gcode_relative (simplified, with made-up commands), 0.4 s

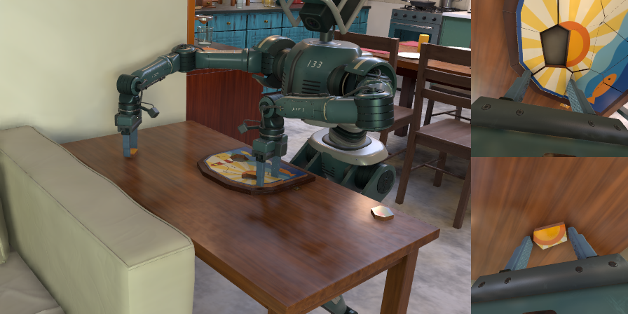R 568 -274 19, 1 0 -100, 64 77 1, 66. L 339 148 32, 0 0 -100, -94 -33 0, 65. Base. Camera 1195 1204 605, -54 -77 -35, -83 56 5

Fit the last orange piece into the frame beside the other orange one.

T1 G91 G1 X0.0 Y-0.2 Z-0.4 A0.0 B0.0 C0.0 S51.1
T2 G91 G1 X0.0 Y0.0 Z0.0 A0.0 B0.0 C0.0 S79.8
